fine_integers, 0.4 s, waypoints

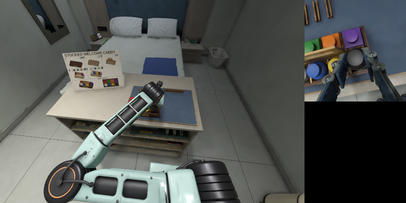R 441 181 907, 51 1 -86, 1 -100 -1, 32. Base. Camera -3 144 1459, 64 8 -76, 12 -99 0
44135,18090,90745,-30233,-167,-8234,3233,0,0,0

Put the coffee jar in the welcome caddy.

44079,18085,89749,-30234,-168,-8237,0,1,-8,3
